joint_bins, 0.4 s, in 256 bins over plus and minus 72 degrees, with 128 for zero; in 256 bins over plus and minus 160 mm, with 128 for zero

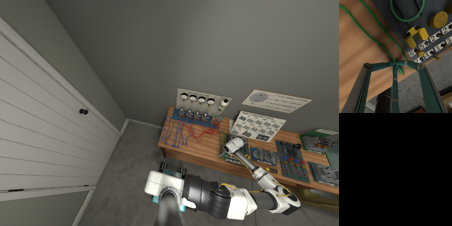R joints 30 75 -63 115 67 -72 -162, 376 -424 20, -10 1 -100, -92 -39 8, 5, tips 0 -9 200, 10 6 201, -6 2 201. Torso joints 535. Base. Camera 39 5 1184, 49 13 -86, 25 -97 -1

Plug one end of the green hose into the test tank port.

129 130 129 130 130 126 128 31 128 139 123 115 120 121 141 121 121 128 128 128 128
